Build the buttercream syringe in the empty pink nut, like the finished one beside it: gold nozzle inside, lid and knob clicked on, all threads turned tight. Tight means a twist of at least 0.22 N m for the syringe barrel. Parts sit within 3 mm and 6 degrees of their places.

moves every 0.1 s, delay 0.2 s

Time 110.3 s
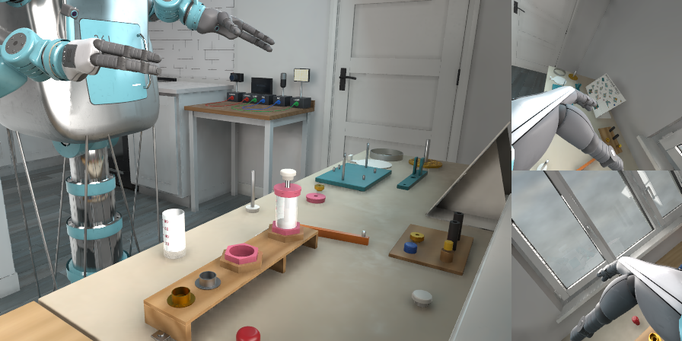C515 R461501419596518523525491404096t515488623i521606624m504606625e342523438 L500487500566536434436481425096t515512623i521394624m504394625e485422551

hold
B503505505
B509515516
B516527529
B520533534
B518529530
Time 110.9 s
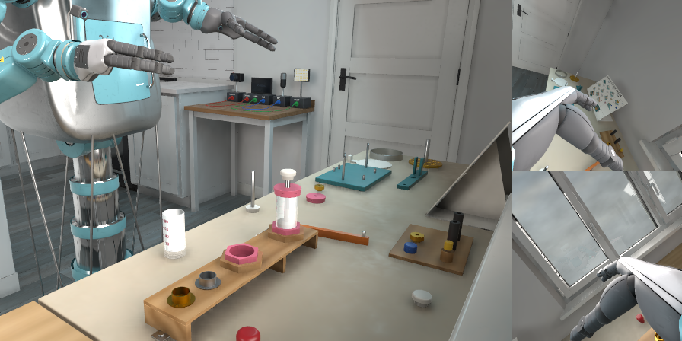C515 R468501423595517526528491404096t515488623i521606624m504606625e347523439 L504487505568536436438481423096t515512623i521394624m504394625e487422555

B510517518
hold
hold
hold
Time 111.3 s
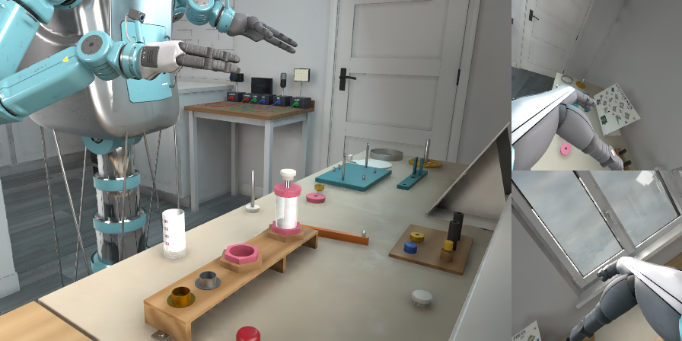C515 R487501438593518533535490407096t515488623i521606624m504606625e366523444 L517488522573536441444481419096t515512623i521394624m504394625e496422571

hold
hold
hold
hold
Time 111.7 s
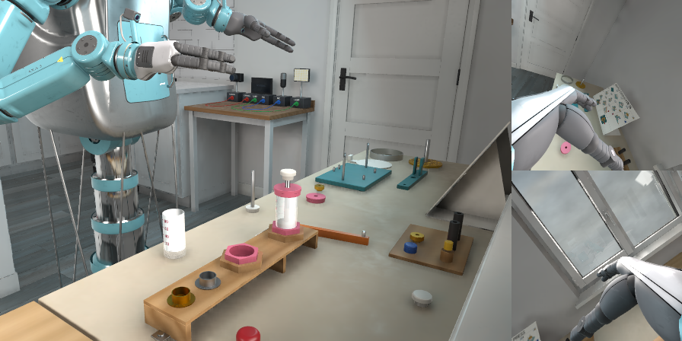C515 R485501437593518533535491407096t515488623i521606624m504606625e365523443 L515487521573536441444481419096t515512623i521394624m504394625e495422571

hold
hold
hold
hold
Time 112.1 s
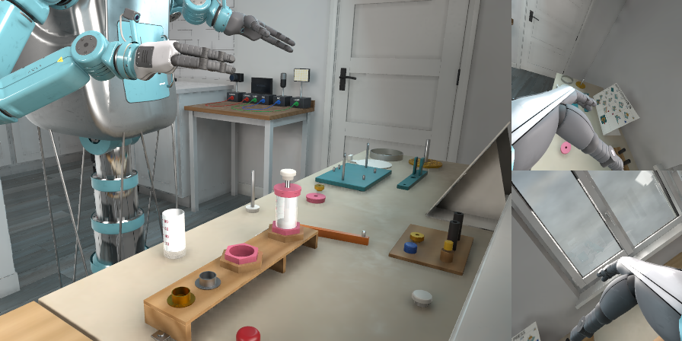C515 R485501437593518533535491407096t515488623i521606624m504606625e365523443 L515487521573536441444481419096t515512623i521394624m504394625e495422571

Ri499500500m500491500
Ri497500500m500470494
Ri495500500m501447474
Ri495500500m502448453
Rm502468456
Rm501489473
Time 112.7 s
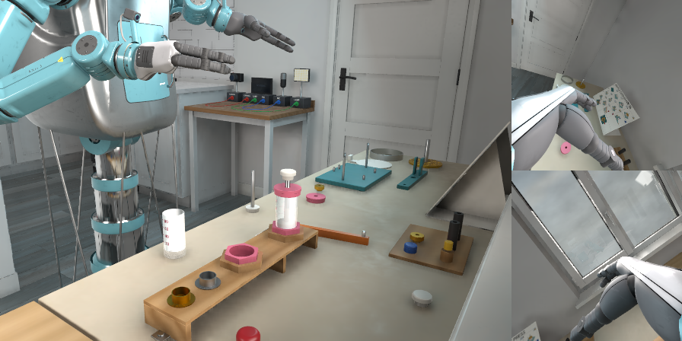C515 R485501437593518533535491407088t515488623i518606624m504576619e365523443 L515487521573536441444481419096t515512623i521394624m504394625e495422571

hold
hold
Rm500500499
R500500499t500504501i500490501
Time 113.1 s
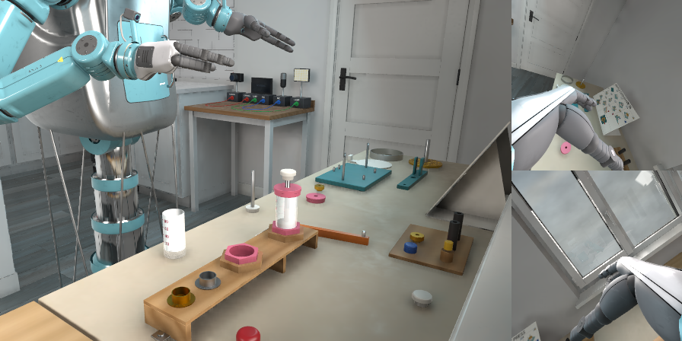C515 R485501437593518533535491407072t515488623i515605624m506544575e365523443 L515487521573536441444481419096t515512623i521394624m504394625e495422571

R499500498t500510502i500485502
R499500497t500511501i500484501
Rt500513500i500487500
R500500499t500510500i500488500
Rt500511500i500488500
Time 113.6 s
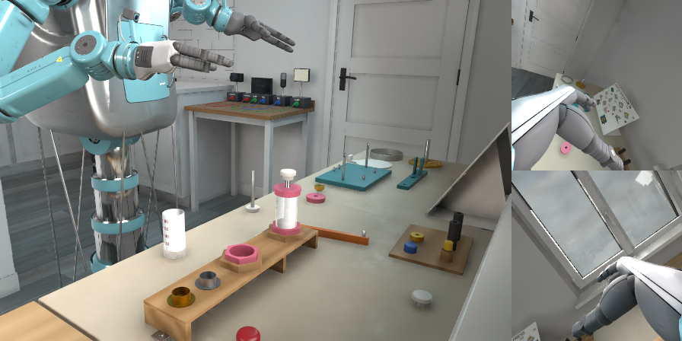C515 R485501436593518533535491407057t515496625i515592625m506544574e365523443 L515487521573536441444481419096t515512623i521394624m504394625e495422571

Rt500512500i500495500
Rt500511500i500495500
Rt500510500i500496500
R502500502499499500500i500489499m500500499
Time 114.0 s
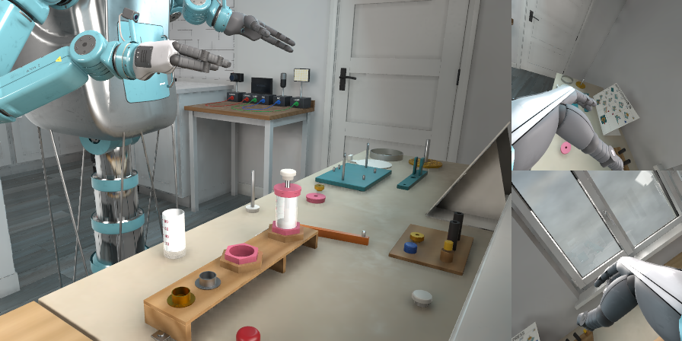C515 R485501436593518533535491407037t515509625i515578625m506544574e365522443 L515487521573536441444481419096t515512623i521394624m504394625e495422571

R506499504498498501500t500498500i500499500m500499500
R510498507496496502500t500502500i500501500m500500501
R514498510494494503500m500500501e515498486
R517499514492492505500t500503500e519498484
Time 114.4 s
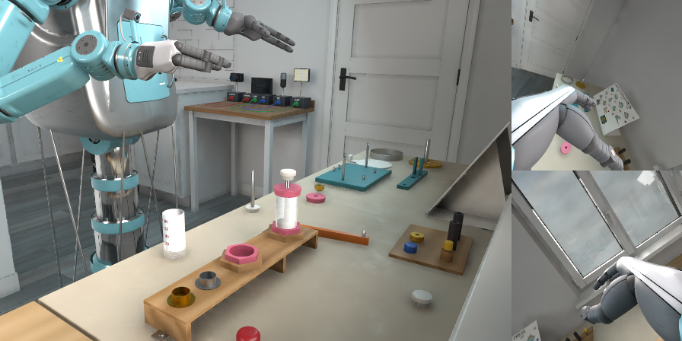C515 R486501437592519534536489407025t515518625i515571625m506543574e366522442 L515487521573536441444481419096t515512623i521394624m504394625e495422571

R519498516490491506500e523495479
R521499516487489507500e525491475
R521500516485488508500e527488472
R520500515482488509500e528484470
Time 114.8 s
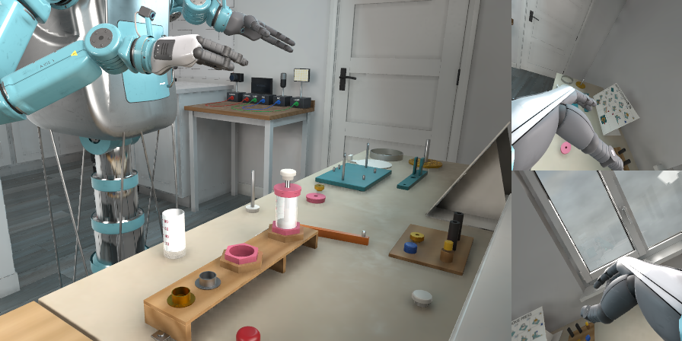C515 R493500443587529541547482413025t515519625i515575625m506543575e374521435 L515487521573536441444481419096t515512623i521394624m504394625e495422571

R518502512479488510500e529479469
R516503507477488511500e527473469
R513505501475488513500e525469469
R509505493473490514500e523464470
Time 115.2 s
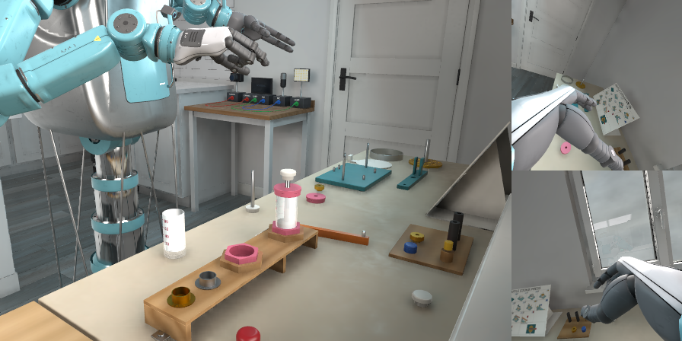C515 R501502449574551544564468430025t515519625i515575625m506543575e386515423 L515487521573536441444481419096t515512623i521394624m504394625e495422571

R505505484472491514500e518462473
R501504475472492515500e513459475
R496502467472494516500e508458478
R491499460473496517500e503458481
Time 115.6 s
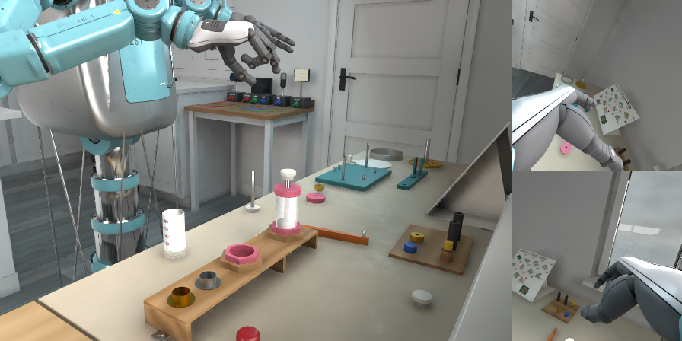C515 R504505446556578528580459456025t515519625i515575625m506543575e396500411 L515487521573536441444481419096t515512623i521394624m504394625e495422571

R487496456476497517500e499459485
R483494453478499517500e494462488
R479491452481500516500e490465491
R476490453484501515500e487469493
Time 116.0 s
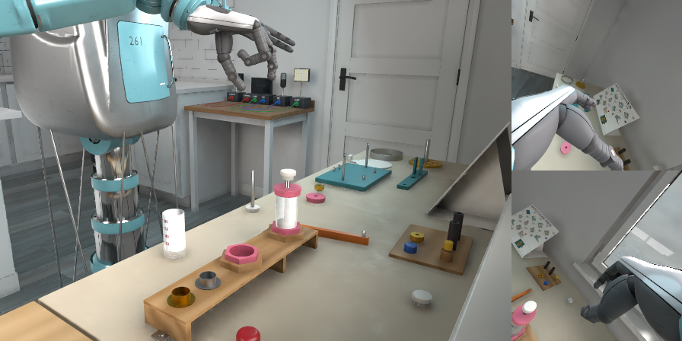C515 R500506428533594497591467476025t515519625i515575625m506543575e398483402 L515487521573536441444481419096t515512623i521394624m504394625e495422571

R474489457487501514500e487474496
R473489462489502513500e487479498
R474489466491502512500e487482499
R476491472494502510500e488487500
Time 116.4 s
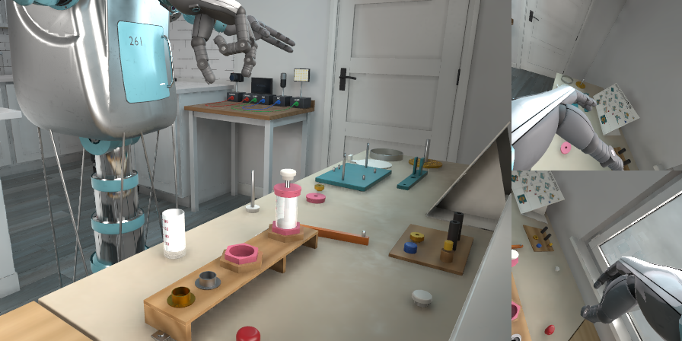C515 R490502407512596473597483482025t515519625i515575625m506543575e392469399 L515487521573536441444481419096t515512623i521394624m504394625e495422571

R479492477496502508500e488489500
R483494483497501506500
R488496488498501505500
R493498493
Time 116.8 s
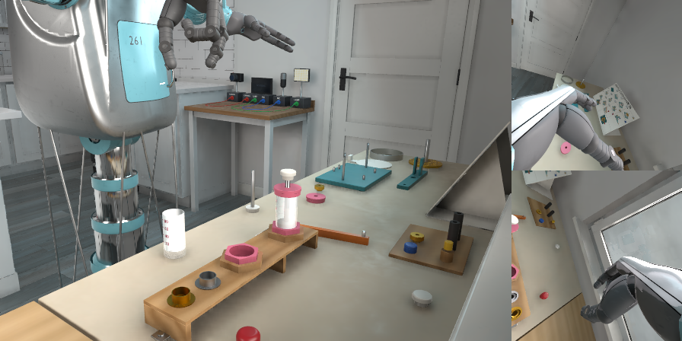C515 R479498394497593464598496480025t515519625i515575625m506543575e387463399 L515487521573536441444481419096t515512623i521394624m504394625e495422571

R497499497
hold
hold
hold
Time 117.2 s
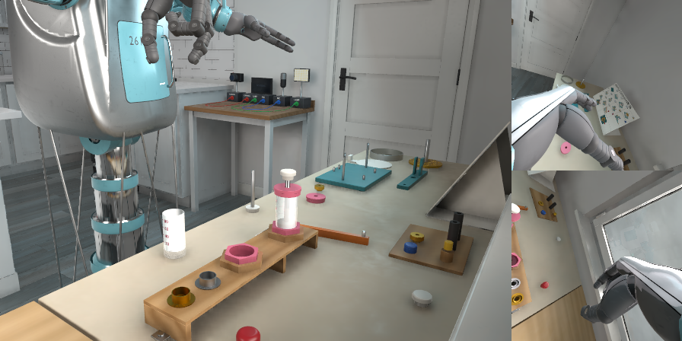C515 R475496391492592462598500480025t515519625i515575625m506543575e384462399 L515487521573536441444481419096t515512623i521394624m504394625e495422571

R501501501 L500501500
R501504501e501504500 L500504500e500503499
R500509500e501509500 L500509500e500507499
R500513499e501515499 L501513500e501512498
R501517499e501519499 L501517500e502516498
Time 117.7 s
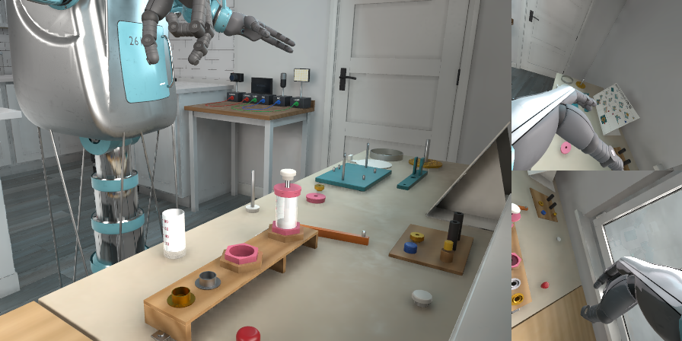C515 R475497391492592462598500480025t515519625i515575625m506543575e385462399 L515488521573536441444481419096t515512623i521394624m504394625e495423571

R500522500500500501500e502522499 L500521500e503520497
R500525500e501524499 L500525500e504524496
R500528500e500524499 L501528499e505526494
R500528500e499524499 L501528499e506526494
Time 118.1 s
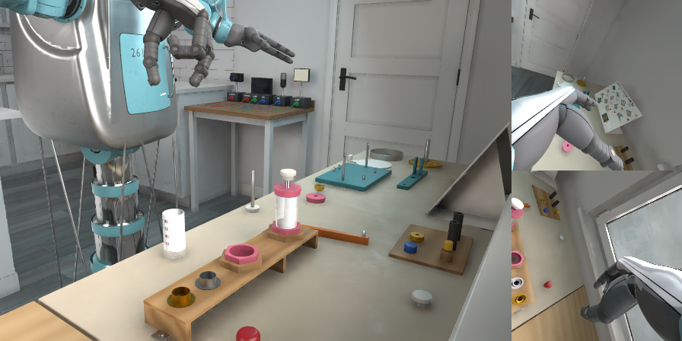C515 R475505391492592462598500480025t515519625i515575625m506543575e385470399 L515496521572536441444481419096t515512623i521394624m504394625e496430570

R500526500e500523499 L500526500e505525495
R501523500e500522499 L500523500e505523496
R501523500e500521499 L500524500500500501500e505523496
R500522500e500520499 L500522500e505522496
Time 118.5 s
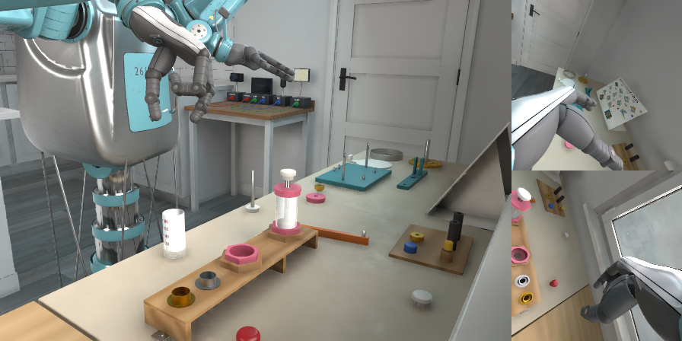C515 R475517391491592462598501480025t515519625i515575625m506543575e385480398 L516507521572536441444481419096t515512623i521394624m504394625e499441567

R500520500e500517499 L500520500e505520496
R500517500e500515499 L500517500e504518496
R500518500e500515499 L500518500e504518496
R500520500e500516499 L500519500e505520496
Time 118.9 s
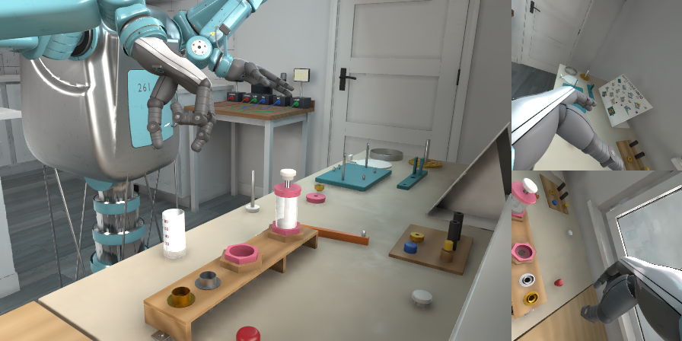C515 R475526391491592462598501480025t515519625i515575625m506543575e385489398 L516517521572537441444480419096t515512623i521394624m504394625e501450565

R500521499e500516499 L501521500e506522495
R500520500e500516499 L501520500e505521495
R500521500e500516499 L500521500e506522494
R500520500e500515500 L499520500e506522494
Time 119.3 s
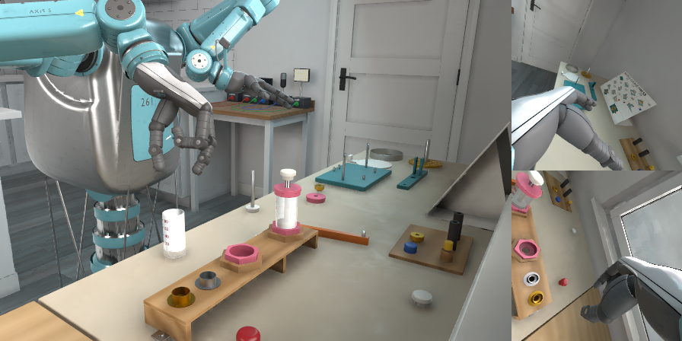C515 R475534391492592462598501480025t515519625i515575625m506543575e385495398 L516525521572537441444480419096t515512623i521394624m504394625e503459564

R500519500e500514500 L500519499e506521494
R500518500e500512500 L500518499e505519494
R500518500e500511500 L501518500e505519495
R500520500e499511500 L502523500501500501500e507523495
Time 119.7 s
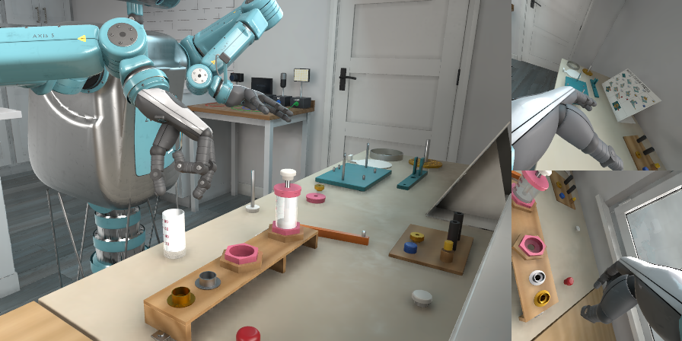C515 R475543391492592462598501480025t515519625i515575625m506543575e385502398 L516534521572537441444480419096t515512623i521394624m504394625e505468561

R500520500e499512501 L503526499e509525495
R500521500e499511501 L505529498501500502500e510528496
R500522500e499511502 L506531498501500503500e512530496
R500522500e499509502 L506531498501500503500e512530497
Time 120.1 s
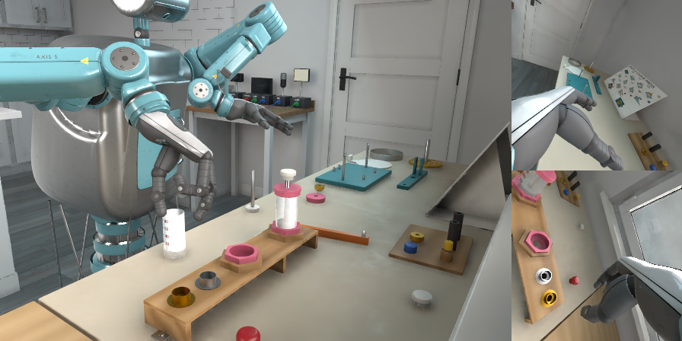C515 R475552391492592462598500480025t515519625i515575625m506543575e385508398 L517545520572538442445481419096t515512623i521394624m504394625e510480559

R499520500e499508503 L505530498501500503500e512529497
R499517500e499507504 L504526498e511526498
R500512500e499505504 L504520499500500502500e509521499
R499508500 L503513499e506513500
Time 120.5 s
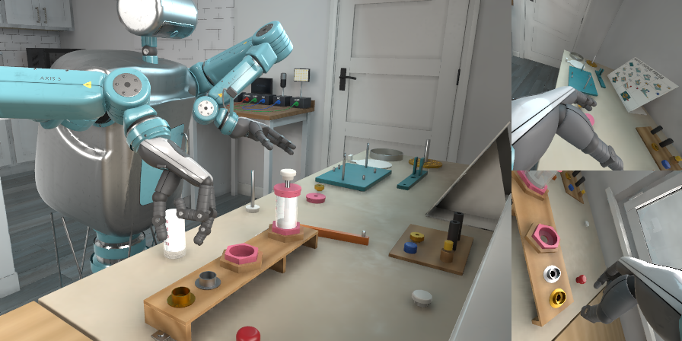C515 R475561391492592462598501480025t515519625i515575625m506543575e384511399 L519558520570542442445479419096t515512623i521394624m504394625e515493557

L501506500e504508500
R499500500500500499500 Le500501499
hold
hold
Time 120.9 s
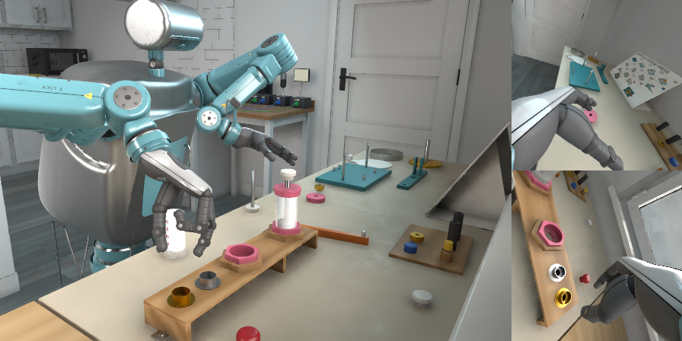C515 R475564391492592462598500480025t515519625i515575625m506543575e384512400 L520562519569543442446479419096t515512623i521394624m504394625e516496557

hold
R500504500500496500500
R500509500500492501500
R500513499500489501500
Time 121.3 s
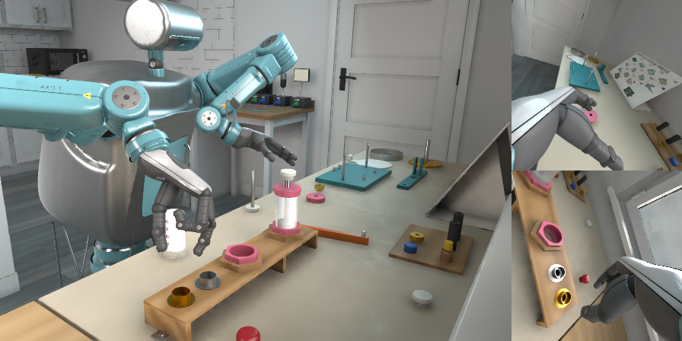C515 R475564391492592462598500480025t515519625i515575625m506543575e383512400 L520562519569543442446479419096t515512623i521394624m504394625e516496557

R500514499500488500500
R499512499500489500500
R500509500500492500500
R500505500500496500500
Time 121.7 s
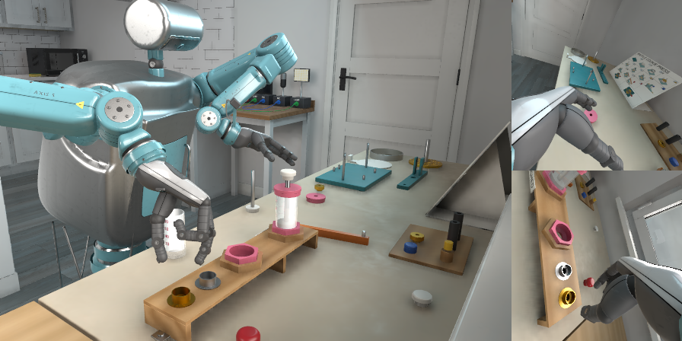C515 R475568391497592461600500494025t515519625i515575625m506543575e382509402 L520562519569543442446479419096t515512623i521394624m504394625e516496557

hold
hold
hold
R500509500500499500500
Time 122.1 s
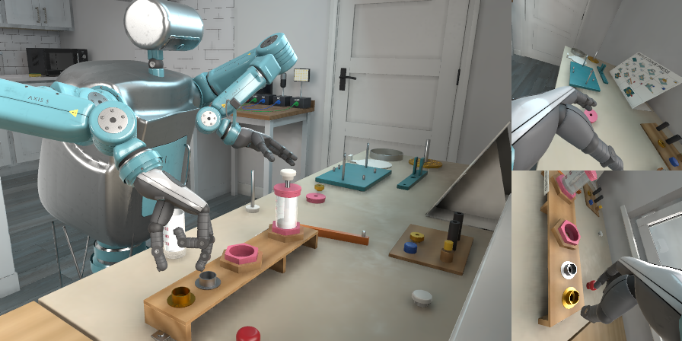C515 R475570391500592461600500502025t515519625i515575625m506543575e381508402 L520562519569543442446479419096t515512623i521394624m504394625e516496557

R500518500
R500522500
R500521500t500503500i500498500
R500518500t500506500i500496500
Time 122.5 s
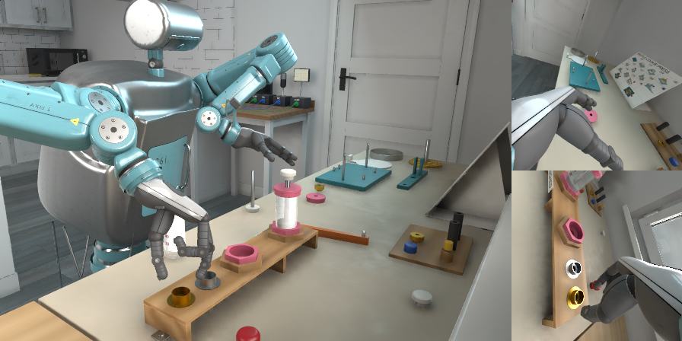C515 R475576390501592461600500503025t515519625i515575625m506543575e382510401 L520563519569543442446479419096t515512623i521394624m504394625e516496557

R500515500i500496500
R500509500t500505500i500496500
R500504500t500505500i500496500
Rt500505500i500496500
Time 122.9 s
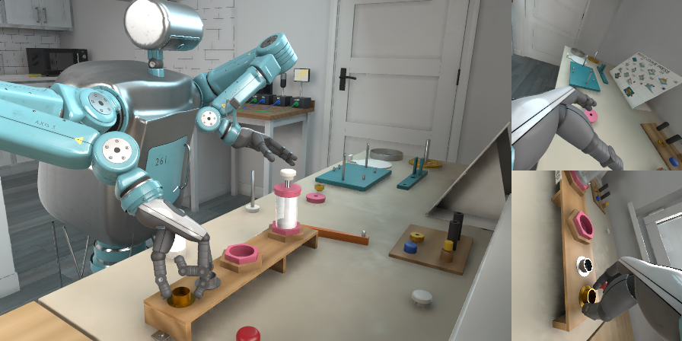C515 R475582390501592461600500503018t515524625i516571625m506543575e383512400 L520563519569543442446479419096t515512623i521394624m504394625e516496557

Rt500506500i499496500
Rt500501499i499495500
Ri500495500
Rt501504499i500498500
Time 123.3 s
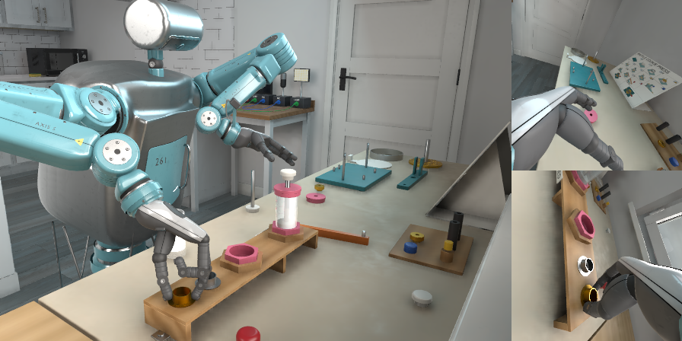C515 R475582391501592461600500503014t514527625i515567625m506543575e383512400 L520562519569543442446479419096t515512623i521394624m504394625e516496557

Rt501510498i501494498m500500498
R500500499t502516497i502490497m500500497
R500492499t501516496i502488496m500500497
R500482500t501513497i502489497m500500497
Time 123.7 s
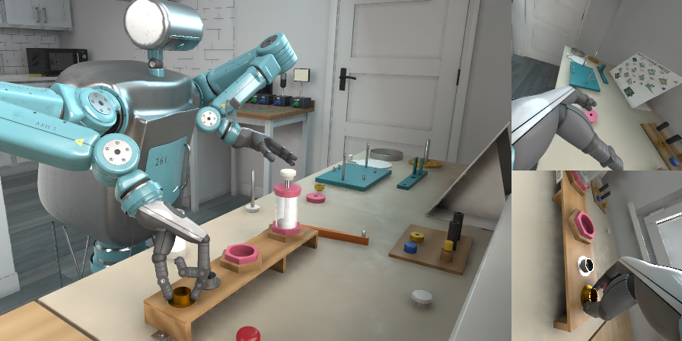C515 R475583391501592461600500503012t515528624i515566625m506544574e383512400 L520563519569543442446479419096t515512623i521394624m504394625e516496557

R501474502t501507498i501492498m500500497 L500500500
R502471503500499500500t501505499i501493499m500500497
R505475508501495500500m500500497
R509481513500490500500m500500497
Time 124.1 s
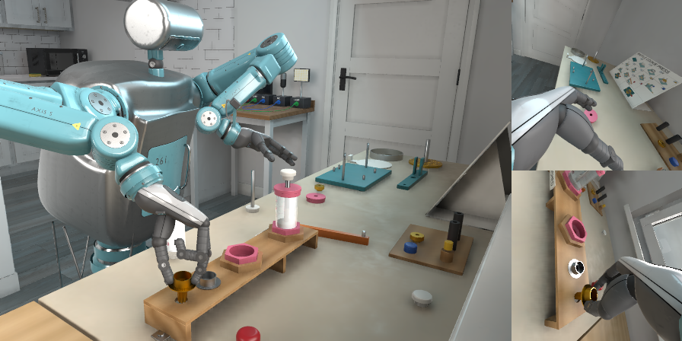C515 R475574391501592461600500503012t515529624i516567626m506544570e382510401 L520563519569543442446479419096t515512623i521394624m504394625e516496557

R512487516500486500500m500500497
R513492519500483500500
R516494523500482500500
R519495527500482500500
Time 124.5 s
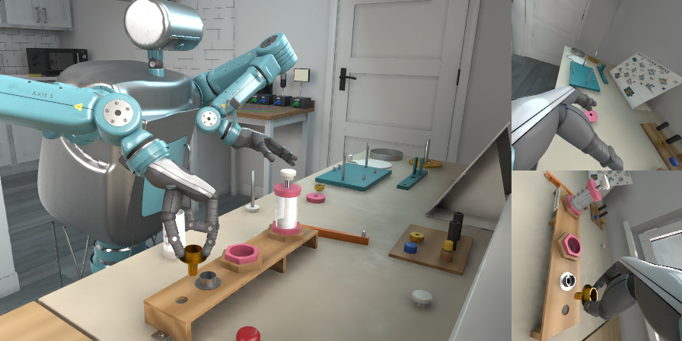C515 R479567397507592462598501519012t515528624i516567626m506544566e382509402 L520563519569543442446479419096t515512623i521394624m504394625e516496557

R522495531501482500500
R522495532501482500500
R521496530500482500500
R519498527500483500500
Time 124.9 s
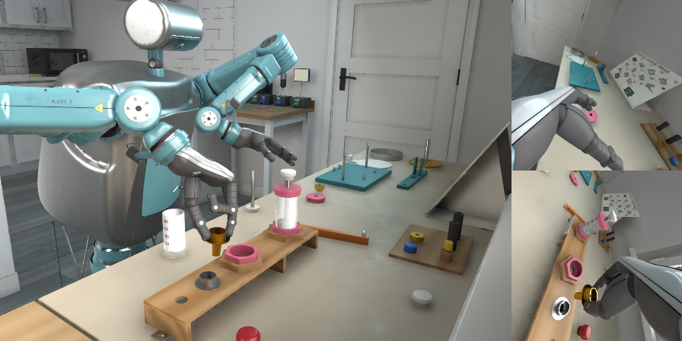C515 R488565409517592465590501544012t515528624i516566626m506544566e388516397 L520563519569543442446479419096t515512623i521394624m504394625e516496557

R515501521500486500500
R510505514500489500500e516519498
R506511509
R503517505500498500500
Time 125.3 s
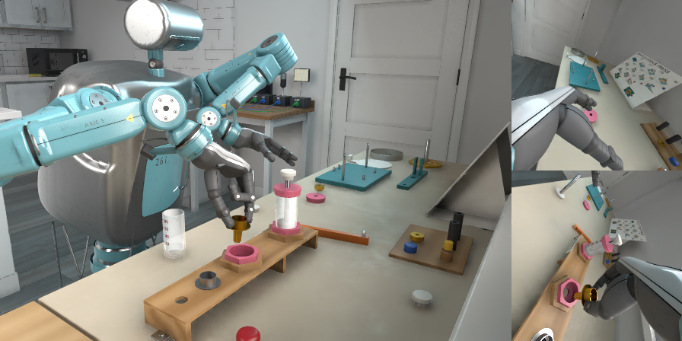C515 R496564419524592470577501564012t515528624i516566626m506544566e401534393 L520563519569543442446479419096t515512623i521394624m504394625e516496557

R502519502
R501516500
R500509500
hold
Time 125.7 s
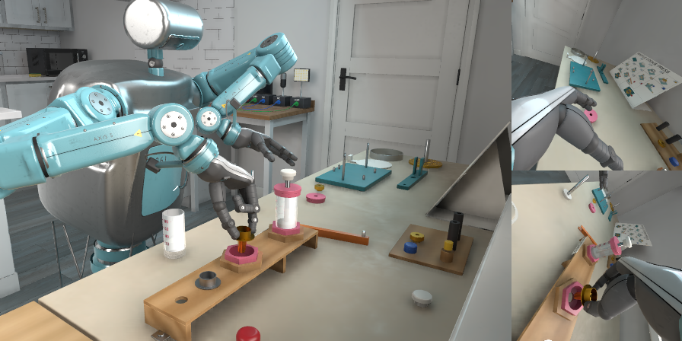C515 R497571421525592471575501566012t515528624i516566626m506544566e403537393 L520563519569543442446479419096t515512623i521394624m504394625e516496557

hold
R500500500
hold
R499502500500500499500
R499503500500500498500
R499503500500500498500
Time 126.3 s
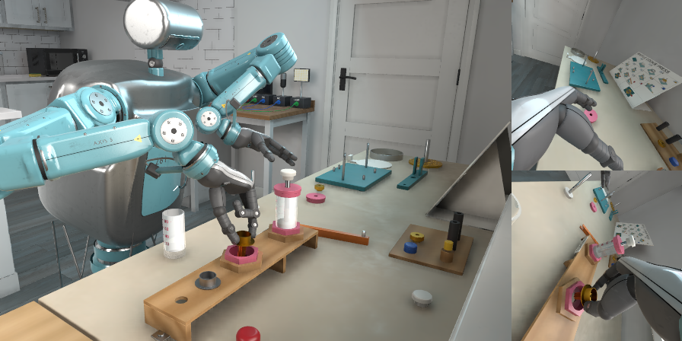C515 R497573421525592471575501566012t515528624i516566626m506544566e402537393 L520563519569543442446479419096t515512623i521394624m504394625e516496557

R499503500500500498500
R499503499499500498500
R499503499499500498500
R500503500
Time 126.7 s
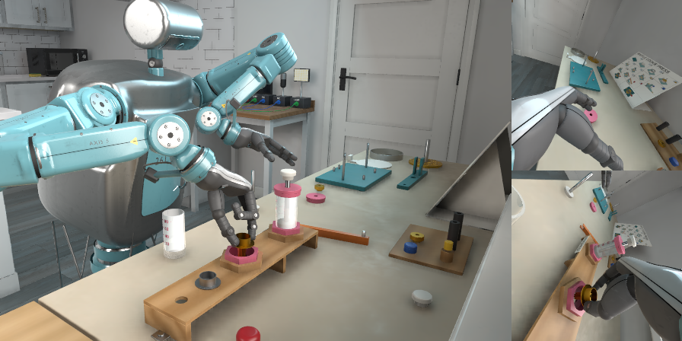C515 R497574421528591471575499566012t515528624i516566626m506544566e400535393 L520563519569543442446479419096t515512623i521394624m504394625e516496557

R499503500500500498500
R499503500500500498500
R499503500499500498500
R500504500
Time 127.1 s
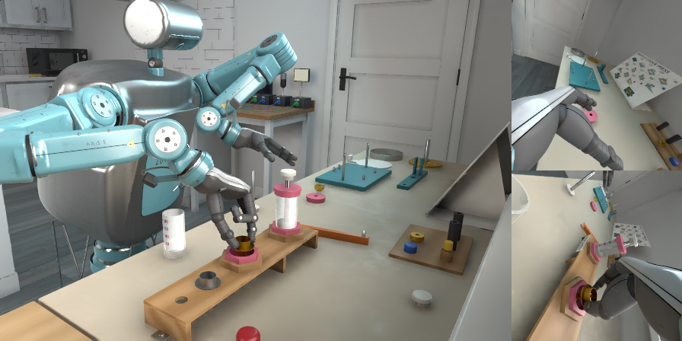C515 R496575421531590470575497566012t515528624i516566626m506544566e398532394 L520563519569543442446479419096t515512623i521394624m504394625e516496557

R500505500500500499500
R500505499
R499505499
R500503500
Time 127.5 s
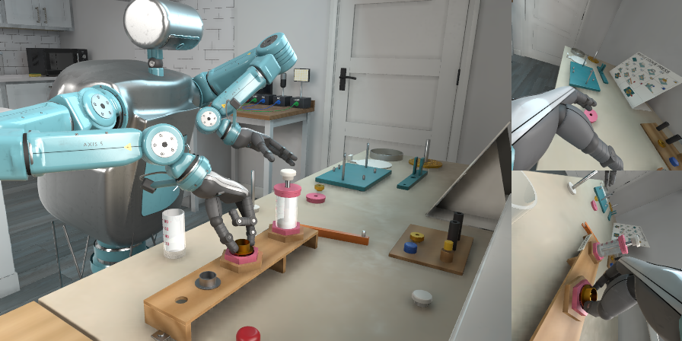C515 R496577421532589469575496566012t515528624i516566626m506544566e397531394 L520563519569543442446479419096t515512623i521394624m504394625e516496557

hold
Ri501493498m500501499
Rt501507498i501492497
Rt501506499i501493498
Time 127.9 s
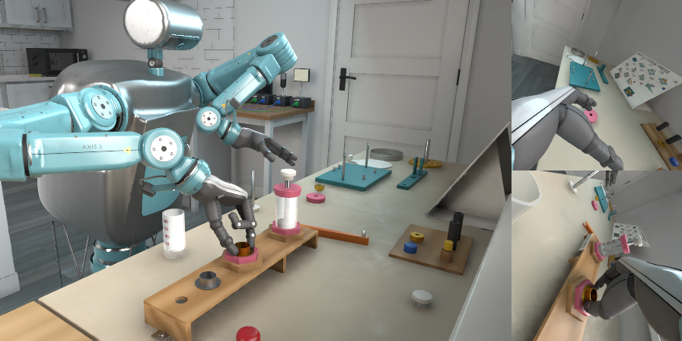C515 R496578421533589469575496566012t515529624i516567626m506544566e397531394 L520563519569543442446479419096t515512623i521394624m504394625e516496557

R500501500500501500500t500502500i500498500m500499500
Rt500499500i500500501m500499501
R500501500500501500500t500498500i500501500
R500500499t500497500i500502500
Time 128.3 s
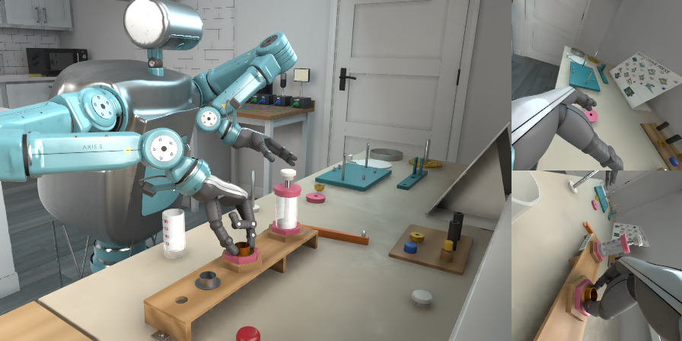C515 R496578421532589469575496566012t514529624i516567626m506544565e397531394 L520563519569543442446479419096t515512623i521394624m504394625e516496557

R500496500t500496500i500504500
R500491500500499500500t500492500i500507500m500500501
R500489500t501491500i500506500m500500505
R500491499500499500500t501495500i500503500m500500506
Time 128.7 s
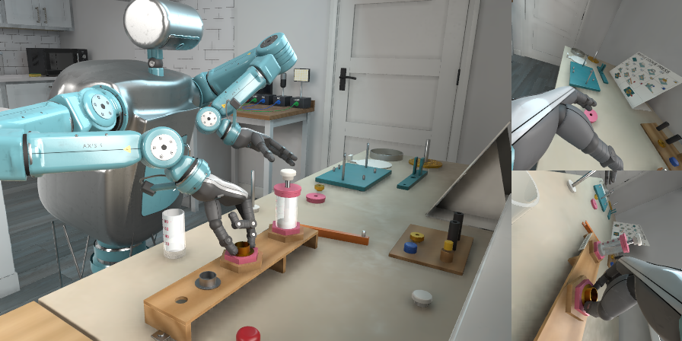C515 R496577421532589469576496565014t514527624i515569626m506544566e397531394 L520563519569543442446479419096t515512623i521394624m504394625e516496557

R500495500m500500506
Rm500500504
hold
hold
